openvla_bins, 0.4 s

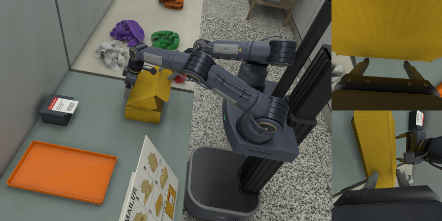R -1 -177 1228, -72 40 57, -68 -57 -46, 52. L -181 -110 1264, -31 62 72, -14 72 -68, 100. Base. Camera 958, 11 -67 -73

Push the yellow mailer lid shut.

114 134 138 128 128 128 120 128 132 135 128 128 128 233 128 128 128
